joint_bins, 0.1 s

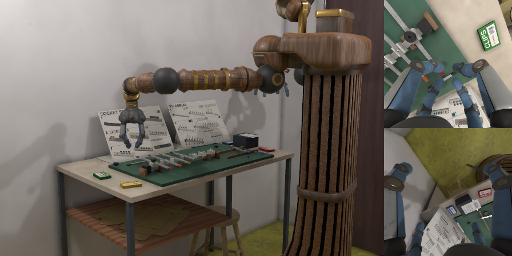R joints 102 116 -95 106 114 -79 -89, 450 -677 318, 0 0 -100, 0 100 0, 195, tips 0 -110 179, 109 0 179, 0 109 179, -109 0 179. L joints 56 90 -96 92 90 -84 -61, 722 382 141, -1 0 -100, 11 99 0, 35, tips 0 27 179, 27 0 178, 0 -27 179, -28 0 179. Torso joints 342. Base. Camera -612 1918 573, 53 -83 -17, -84 -54 0

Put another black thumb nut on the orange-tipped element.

128 128 129 128 129 127 128 255 128 128 128 128 128 128 128 128 128 128 128 128 122 129 127 118 130 128 138 47 128 128 128 128 128 128 128 128 128 128 128 128 126 128 128 128
